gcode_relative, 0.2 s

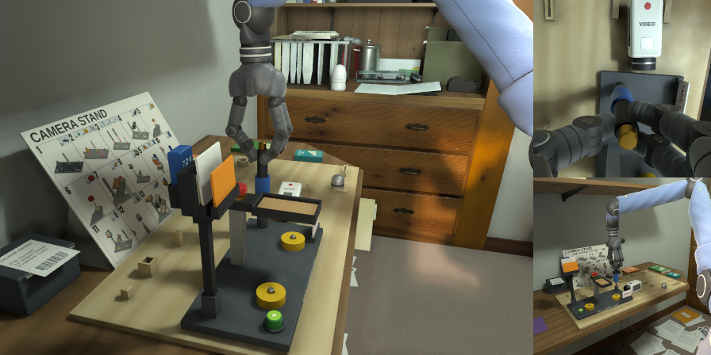R 507 -632 201, -2 5 -100, -66 75 5, 7, tips 0 -16 176, 15 15 178, -15 12 177. Base. Camera 913 -4 461, -51 -77 -39, -83 56 0

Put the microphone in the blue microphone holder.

G91 G1 X0.6 Y0.4 Z-6.0 A0.0 B0.0 C0.0 S0.0
